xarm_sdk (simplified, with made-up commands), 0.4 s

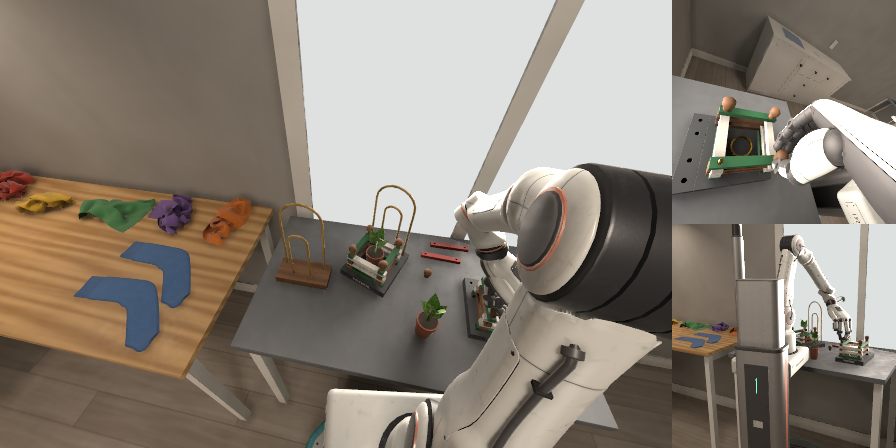R 386 -249 143, 0 -1 -100, -67 -74 1, 16, tips 22 50 177, 34 83 178, 9 90 178, -14 57 93, -30 56 84. Base. Camera 23 160 792, 71 3 -70, 4 -100 0
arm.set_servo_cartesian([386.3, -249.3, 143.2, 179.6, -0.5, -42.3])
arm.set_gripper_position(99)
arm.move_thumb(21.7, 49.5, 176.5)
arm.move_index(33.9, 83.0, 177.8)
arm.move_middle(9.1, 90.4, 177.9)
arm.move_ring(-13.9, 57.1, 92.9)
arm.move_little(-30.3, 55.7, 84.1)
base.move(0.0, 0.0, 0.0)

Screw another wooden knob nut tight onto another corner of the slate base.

arm.set_servo_cartesian([385.7, -252.2, 142.2, 179.6, 0.2, -87.1])
arm.set_gripper_position(0)
arm.move_thumb(23.7, 76.5, 167.5)
arm.move_index(31.9, 73.0, 173.8)
arm.move_middle(8.1, 77.4, 172.9)
arm.move_ring(-13.7, 57.1, 85.8)
arm.move_little(-29.0, 57.4, 78.2)
